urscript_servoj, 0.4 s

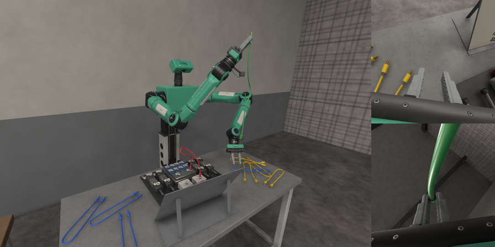R joints 78 2 -25 76 -61 6 -84, 737 0 864, 39 50 77, -61 77 -19, 12. L joints 94 26 -124 95 -135 32 -109, 689 63 136, 54 -33 -78, -52 -86 0, 32. Torso joints 790. Base. Camera 1347 -788 706, -79 53 -29, 56 83 1
servoj([1.3531, 0.0289, -0.4446, 1.3182, -1.0725, 0.1084, -1.4606]) # right
rq_move(226) # right
servoj([1.6320, 0.4589, -2.1682, 1.6638, -2.3559, 0.5626, -1.9077]) # left
rq_move(181) # left
set_torso([0.790])
set_base([0.000, 0.000, 0.0000])

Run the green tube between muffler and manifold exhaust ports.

servoj([1.4465, 0.2294, -0.7993, 1.3403, -0.9966, 0.0796, -1.2121]) # right
rq_move(255) # right
set_base([0.000, 0.000, 0.0004])
